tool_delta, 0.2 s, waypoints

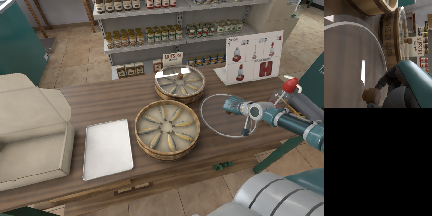R 353 637 529, 32 80 51, -85 1 52, 14, tips 15 27 124, 15 67 125, 7 44 64, -9 41 58, -21 40 52. Base. Camera 1497, 0 76 65, 100 0 0

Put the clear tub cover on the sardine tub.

R476499468501500501486t501519495i503482494m500501498r499501499l500500500 B500500500
